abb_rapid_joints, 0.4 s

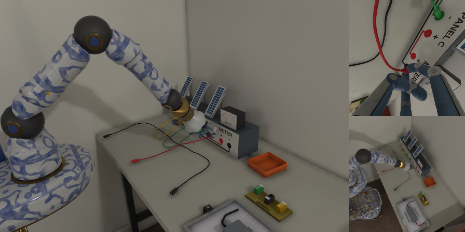R joints 33 42 24 106 -138 6 118, 664 -115 97, 65 -1 -76, 76 -2 65, 18, tips 0 27 99, 11 3 142, -11 2 143. Torso joints 539. Base. Camera 101 -826 579, 46 80 -40, 85 -52 -7
MoveAbsJ [33.1,42.2,24.5,106.0,-138.3,6.1,118.4], vmax, fine, tool0;
g_MoveTo 17.5;
Set_thumb [0.0,27.2,99.1];
Set_index [11.1,2.6,142.1];
Set_middle [-11.5,2.4,143.1];
Set_torso [538.8];
Set_base [0.0,0.0,0.0];

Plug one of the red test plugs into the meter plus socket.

MoveAbsJ [32.7,47.0,24.8,101.4,-138.6,6.3,117.1], vmax, fine, tool0;
g_MoveTo 2.5;
Set_thumb [0.0,27.1,99.2];
Set_index [-2.6,0.5,135.0];
Set_middle [2.2,-0.4,135.3];
